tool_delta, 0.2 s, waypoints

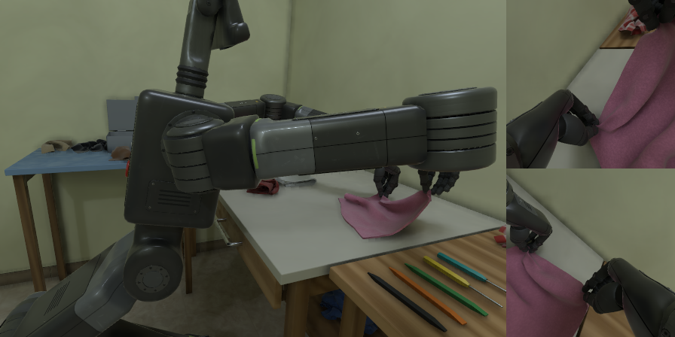R 459 225 698, 6 100 3, 89 -7 45, 0, tips 15 40 124, 23 52 126, 2 49 126, -12 47 121, -28 49 110. L 439 308 878, 5 100 0, -100 5 5, 0, tips 14 -38 124, 22 -49 125, 4 -51 125, -12 -47 121, -28 -49 109. Base. Camera 1139, 1 26 96, 100 -4 0

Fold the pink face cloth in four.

R500500500t504530484i496480491m502490495r500500500l500500500 L497505484500501496500t505467484i497519491m501508495r500500500l500500500 B500500500
